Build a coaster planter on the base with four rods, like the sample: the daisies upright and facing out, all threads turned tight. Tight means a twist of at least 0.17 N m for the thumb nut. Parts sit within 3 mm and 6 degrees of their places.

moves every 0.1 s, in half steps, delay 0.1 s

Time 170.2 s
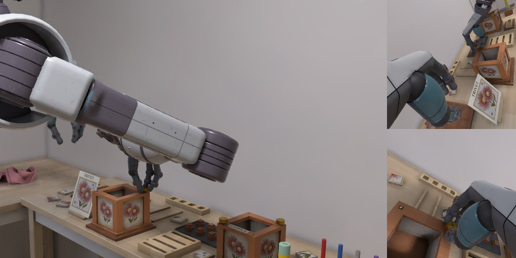C511 R462628656501600502576498564011t519543652i535574654m508576654e514574547 L386598704517599499402517507036t522470653i534414655m509414654e253548657

Rt506526490m499487495
Rm499488495
Rt503514495i498493498m500493497
R502498503t500501500i499500500m501499500
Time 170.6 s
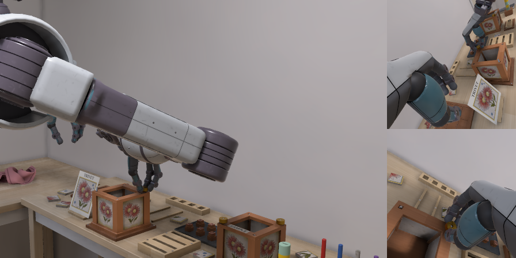C511 R462628656502600501576498565011t520543652i534575654m508576654e514574548 L386598704517599499402517507036t522470653i534414655m509414654e253548656

R502498503500498500500t500499500i500501500m501501500
R502500503500496500500i500501500m500501500
R501500502500492500500t500501499i500501500m500502499
R501500502500484500500t501501499i500502500m500502500
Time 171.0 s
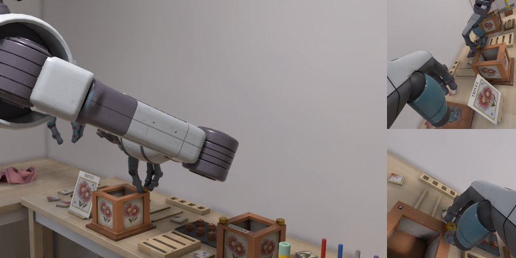C511 R463628656502600501575498566016t520540653i534577654m509577654e514573548 L386598704517599499402517507036t522470653i534414655m509414654e253548657

R503498500500460500500t501498499i500505500m500505500e526470469
R502498499500426500500t501495500m500506500
R503498498501404502500t501494500m500505500e550434430
R505498496500400503500m500501500
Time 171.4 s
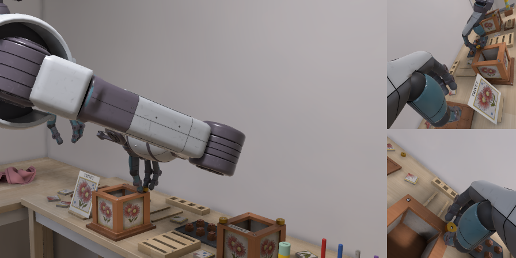C511 R463628656502600501552498585024t521537652i534581654m509581654e519567542 L386598704517599498402517507036t522470653i534414655m509414654e253548656

R503496498500406503500t501498501
R503500500501420504500t500500501e526428482
R501500502501430504500m500499500
R503498500500436503500t500501500
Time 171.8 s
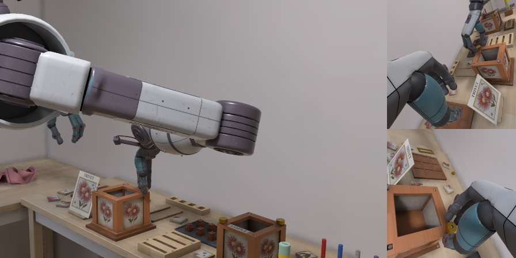C511 R463628656501600501487499599029t521533653i534582654m509583654e527552534 L386598704517599499402517507036t522470653i534414655m509414654e253548657

R503498500500440503500e505426526
R504498502500444503500
R504496502500448503500
R500502500498448501500e491540512
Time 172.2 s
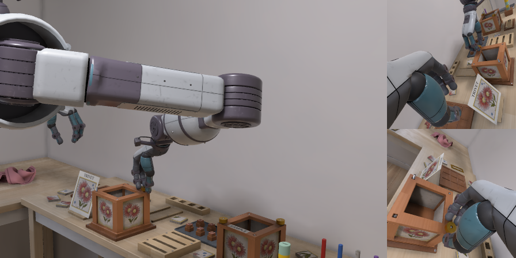C511 R464627656500600502446498584027t521534653i534582654m509582654e528538538 L386598704517599499402517507036t522470653i534414655m509414654e253548657

R501500502498444501500e486562514
R501500502498434501500
R501498502498428501500
R500500503498418501500
